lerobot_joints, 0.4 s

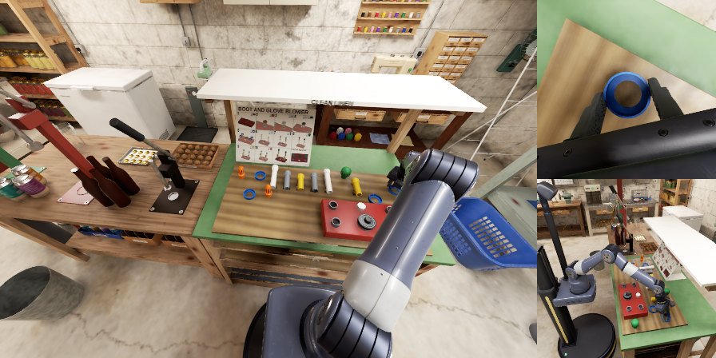R joints 32 63 51 -6 46 18, 628 -374 51, 24 -24 -94, -72 -69 -1, 57. Torso joints 518. Base. Camera 21 161 703, 68 8 -73, 11 -99 0
{"j1.pos": 32.0, "j2.pos": 62.7, "j3.pos": 51.5, "j4.pos": -6.1, "j5.pos": 46.3, "j6.pos": 17.6, "grip.pos": 52, "t1.pos": 517.8, "forward.pos": 0.0, "left.pos": 0.0, "turn_left.pos": 0.0}

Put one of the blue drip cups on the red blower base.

{"j1.pos": 31.6, "j2.pos": 50.8, "j3.pos": 63.6, "j4.pos": -11.6, "j5.pos": 53.6, "j6.pos": 45.2, "grip.pos": 43, "t1.pos": 517.7, "forward.pos": 0.1, "left.pos": 0.0, "turn_left.pos": 0.0}
